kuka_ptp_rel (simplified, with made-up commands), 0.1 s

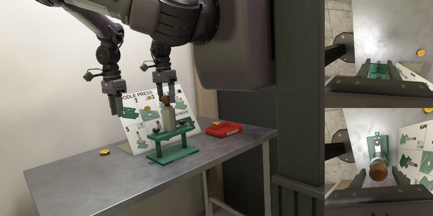R joints 118 10 -119 96 -64 25 84, 473 -17 250, -1 0 -100, 100 0 -1, 70. L joints 124 42 -130 110 -67 18 63, 463 218 245, 0 0 -100, 100 0 0, 44. Torso joints 804. Base. Camera -364 579 421, 81 -55 -20, -58 -81 -11

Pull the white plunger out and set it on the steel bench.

R: PTP_REL {A1 -0.19, A2 -0.32, A3 -0.62, A4 -0.02, A5 0.75, A6 -0.22, A7 0.30}
L: PTP_REL {A1 0.05, A2 0.05, A3 -0.02, A4 -0.01, A5 -0.03, A6 0.04, A7 -0.07}
